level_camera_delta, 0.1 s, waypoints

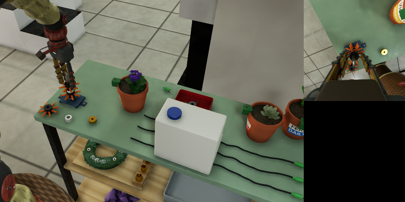R -331 798 917, 0 100 -1, 74 0 -67, 47. Base. Camera 914, 1 70 71, 100 -1 0

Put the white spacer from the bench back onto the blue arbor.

R499452501500500500500 B501500500
